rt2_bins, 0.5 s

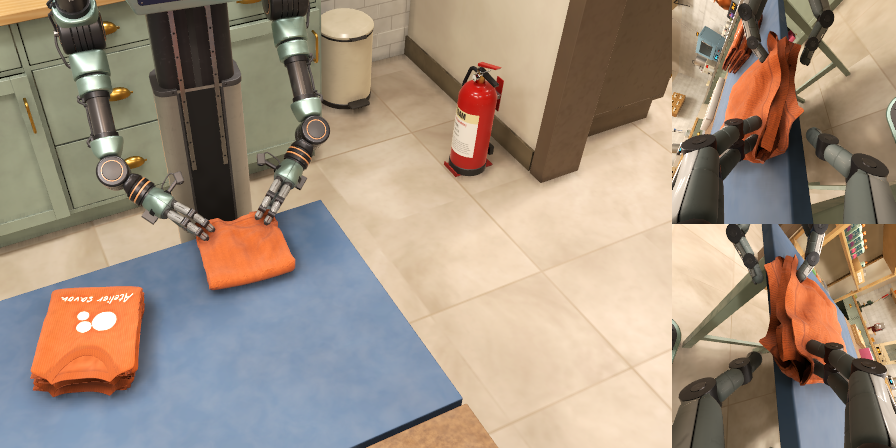R 259 -71 -1, 58 68 -45, 62 0 79, 48, tips 0 -33 145, 12 32 147, -12 33 146. L 253 62 0, 58 -68 -45, -61 0 -79, 49, tips 0 33 146, 12 -32 146, -12 -33 147. Base. Camera 1493 -191 1162, -69 24 -68, 32 95 1

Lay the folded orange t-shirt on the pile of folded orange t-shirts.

0 121 128 127 128 128 128 157 128 128 128 128 128 128 128 127 128 116 128 128 128 128 128 159 128 128 128 128 128 128 128 129 127 128 128 128
